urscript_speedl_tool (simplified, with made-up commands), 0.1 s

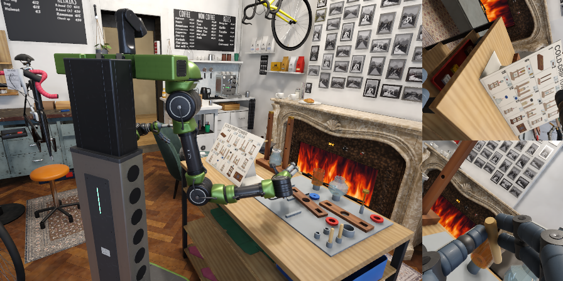R 403 477 1082, 62 -18 77, 49 -67 -55, 7, tips 0 -13 146, 12 11 147, -12 11 147. L -257 474 1595, 89 40 21, 45 -84 -31, 126, tips 0 75 145, 12 -74 147, -12 -74 147. Base. Camera 657, 1 31 95, 100 -2 0

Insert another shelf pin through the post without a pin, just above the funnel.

right: speedl(in_tool([0.055, -0.087, 0.111, 0.36, 0.44, -0.43]), a=5)
right: rq_move(255)
right: set_thumb([0.000, 0.000, 0.000])
right: set_index([0.000, 0.000, 0.000])
right: set_middle([0.000, 0.000, 0.000])
left: speedl(in_tool([0.000, 0.000, 0.000, 0.00, 0.00, 0.00]), a=5)
left: rq_move(0)
left: set_thumb([0.000, 0.000, 0.000])
left: set_index([0.000, 0.000, 0.000])
left: set_middle([0.000, 0.000, 0.000])
set_base([0.000, 0.000, 0.00])
